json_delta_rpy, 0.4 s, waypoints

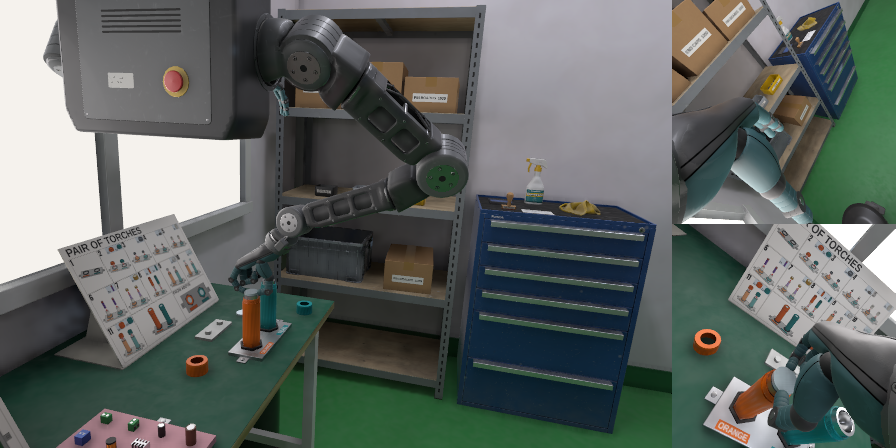R 189 -64 142, 1 0 -100, 1 100 0, 16, tips 17 25 106, 17 68 108, 6 44 65, -10 42 57. L 680 99 589, 0 1 -100, -82 58 0, 96, tips 15 12 123, 21 -106 124, 4 -106 125, -13 -107 122. Base. Camera -742 -505 563, 94 24 -22, 26 -97 4

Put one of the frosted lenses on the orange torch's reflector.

{"right": {"grip": 0.14, "thumb": {"thumb_x": 0.0, "thumb_y": 1.0, "thumb_z": -0.8}, "index": {"index_x": 1.0, "index_y": -3.0, "index_z": -1.0}, "middle": {"middle_x": 0.0, "middle_y": 0.0, "middle_z": -0.1}, "ring": {"ring_x": 0.0, "ring_y": 0.0, "ring_z": -0.1}}, "left": {"position": {"x": -0.2, "y": 0.1, "z": -0.4}}}
